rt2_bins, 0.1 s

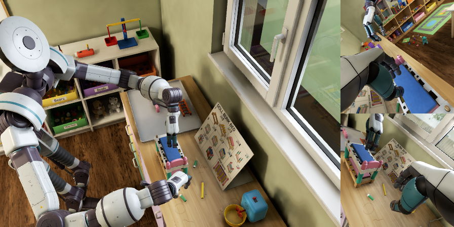R 777 -334 275, 8 13 -99, 56 81 15, 40, tips 22 28 153, 33 88 154, 9 88 154. L 719 -11 238, 0 -5 -100, -15 99 -5, 35, tips 22 -30 153, 34 -85 154, 9 -85 154. Base. Camera 843 -1106 1564, -8 70 -71, 100 6 -5

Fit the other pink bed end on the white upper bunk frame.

0 128 128 128 128 128 128 169 128 128 128 128 128 128 128 128 128 123 146 125 129 128 116 180 128 128 128 128 128 128 128 128 128 128 128 128
